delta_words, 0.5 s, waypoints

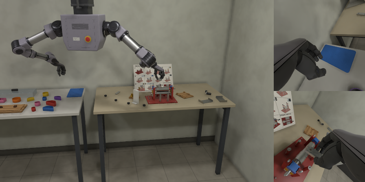R 206 596 2002, 2 100 -1, 95 -2 30, 17, tips 15 31 123, 22 63 125, 5 63 125, -12 43 56, -28 40 51. L -732 591 2115, 0 100 1, -46 1 -89, 31, tips 15 -24 124, 23 -70 125, 5 -70 125, -13 -70 121, -33 -71 109. Base. Camera 822, 0 34 94, 100 0 0

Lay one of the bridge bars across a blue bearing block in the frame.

R right 116 down 23 away 36 tipnear 1 cw 9 tipright 1 close 14t502514496i500494498m500494497r500500500l501499501 L left 1 tipaway 0 open 1t500500500i500500500m500500500r500500500l500500500 B500500500
